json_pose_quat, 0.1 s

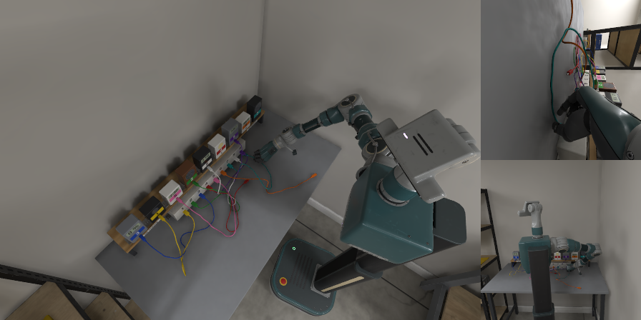R 523 -311 15, 71 -3 -71, 5 100 1, 6, tips 15 32 124, 15 61 125, 6 44 75, -10 40 66, -22 39 60. Base. Camera 291 403 1119, 23 -50 -83, -91 -42 0
{"arm": {"position": [0.523, -0.311, 0.015], "rotation": [0.383, 0.027, 0.923, -0.004], "gripper": 0.006, "thumb": [0.015, 0.032, 0.124], "index": [0.015, 0.061, 0.125], "middle": [0.006, 0.044, 0.075], "ring": [-0.010, 0.040, 0.066], "little": [-0.022, 0.039, 0.060]}, "base": [0.000, 0.000, 0.000]}

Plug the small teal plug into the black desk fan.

{"arm": {"position": [0.523, -0.312, 0.013], "rotation": [0.383, 0.027, 0.924, -0.005], "thumb": [0.015, 0.032, 0.125], "index": [0.015, 0.062, 0.125], "middle": [0.006, 0.044, 0.074], "little": [-0.021, 0.039, 0.059]}}
